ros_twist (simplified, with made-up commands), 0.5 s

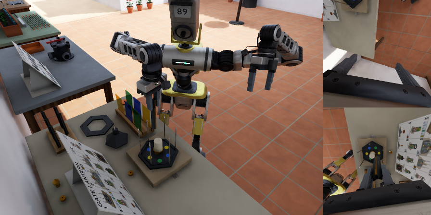R 511 -61 379, 0 -1 -100, 87 -49 0, 25. L 347 340 403, 39 0 -92, -65 71 -28, 110. Base. Camera 1136 116 873, -77 -18 -62, -21 98 -1

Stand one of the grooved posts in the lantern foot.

right_twist: {linear: {x: 0.011, y: 0.114, z: -0.047}, angular: {x: 0.01, y: 0.00, z: -0.32}}
right_gripper: {position: 0.001}
left_twist: {linear: {x: 0.000, y: 0.000, z: 0.000}, angular: {x: 0.00, y: 0.00, z: 0.00}}
left_gripper: {position: 0.110}
cmd_vel: {linear: {x: 0.000, y: 0.000}, angular: {z: 0.000}}
